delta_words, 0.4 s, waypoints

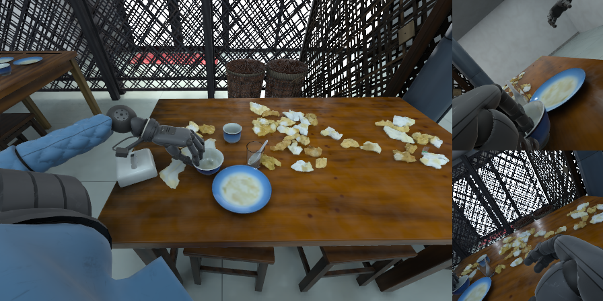R 350 289 82, -82 43 38, 41 0 91, 80, tips 16 -2 124, 28 94 125, 6 95 125, -17 95 121. L -96 414 409, 39 92 0, -92 39 -1, 0, tips 17 -38 123, 24 -53 125, 6 -53 123, -14 -63 121. Camera 458, 0 67 74, 100 0 0

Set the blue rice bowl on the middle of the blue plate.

R right 1 away 2 close 1t500500500i500500500m500500500r500500500 L right 0t504470485i498521490m500507496r500505499
